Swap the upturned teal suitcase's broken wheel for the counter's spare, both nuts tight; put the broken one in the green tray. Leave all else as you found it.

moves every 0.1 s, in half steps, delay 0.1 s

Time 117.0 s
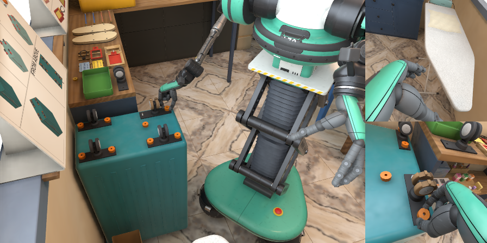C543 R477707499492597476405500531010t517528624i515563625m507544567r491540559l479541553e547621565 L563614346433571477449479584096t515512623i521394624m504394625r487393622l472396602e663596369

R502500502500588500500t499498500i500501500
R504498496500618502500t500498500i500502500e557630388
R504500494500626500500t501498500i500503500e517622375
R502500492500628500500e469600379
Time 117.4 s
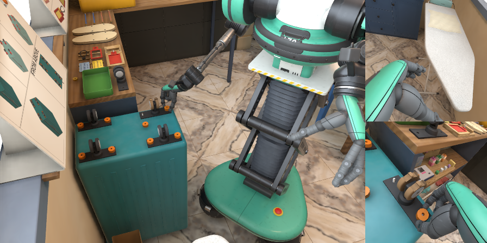C543 R477707500479596484438500579015t516524625i516564625m507544568r491540560l479540554e555635553 L563614346433571477449479583096t515512623i521394624m504394625r487393622l472396602e663596369

R500500494500628500500t500500499i500504500m500500502r500500502l500500502e457586372
R500498494502620500500t499501500r500501503l501499503
R498498494500610500500i500503500m500500502r499501503l500499504e487560342
R500498494500590500500t498504500i499497500m500499505r499500505l500499504e507540330
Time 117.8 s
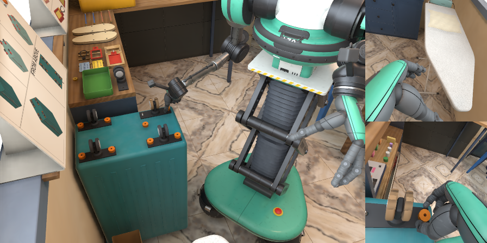C543 R477707499474596504518500598017t516524624i516568625m507544570r491540562l479540557e550653529 L563614346434571477449479583096t515512623i521394624m504394625r487393622l472396602e663596369

R504500494500554498500t499506500
hold
R500500502t500505500i500496500
Rt500500499i501496500
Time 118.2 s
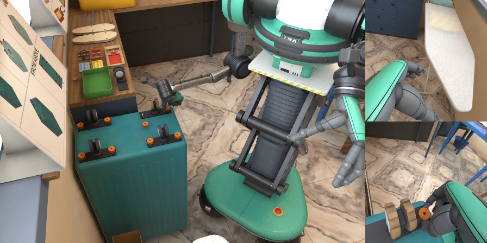C543 R477707499477597512548500587011t515528625i515566625m507543575r490540566l478539560e551658506 L563614345433571477449479583096t515512623i521394624m504394625r487393622l472396602e663596369

Ri500498500
Rt501507499i501496499m500500499r500500499l501500499
R500500500500498500500t501513497i501492497m500500497r500500497l501500497
R498500502500464500500t502517496i502487496e508492552
